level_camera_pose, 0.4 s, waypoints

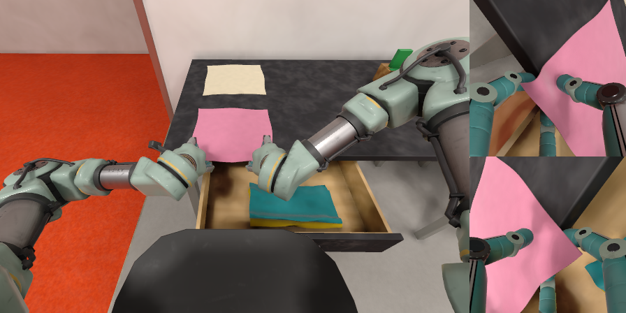R 88 459 401, 1 65 76, -1 76 -65, 34, tips 0 -26 146, 21 12 147, -22 13 147. L -115 459 401, 0 64 77, 0 -77 64, 31, tips 0 20 147, 20 -12 147, -24 -14 146. Base. Head 0 49. Camera 1263, 0 75 66, 100 0 0
R522615350501565576499576435034t500500500i500500500m500500500 L471615350500564577500423564031t500500500i500500500m500500500 B500500500 E500500

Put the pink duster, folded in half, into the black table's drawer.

R524613350501565576499576435019t500506501i492495500m508495500 L470613350500564576500424564015t500490500i492505500m506504500
